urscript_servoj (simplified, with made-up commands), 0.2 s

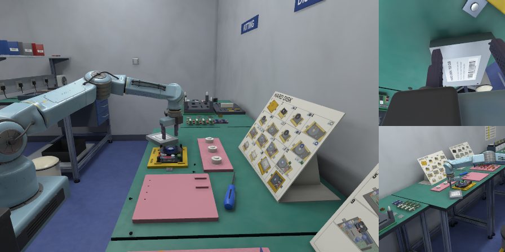R joints 18 74 -68 66 38 93 34, 524 -461 873, 0 0 -100, -64 76 0, 62. Torso joints 506. Base. Camera -508 -496 1219, 96 -3 -29, -3 -100 0
servoj([0.3119, 1.2870, -1.1939, 1.1530, 0.6688, 1.6251, 0.5889])
rq_move(36)
set_torso([0.506])
set_base([0.000, 0.000, 0.0000])

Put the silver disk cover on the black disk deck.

servoj([0.3277, 1.3107, -1.1980, 1.1473, 0.6942, 1.6165, 0.6393])
set_base([0.000, 0.000, -0.0001])
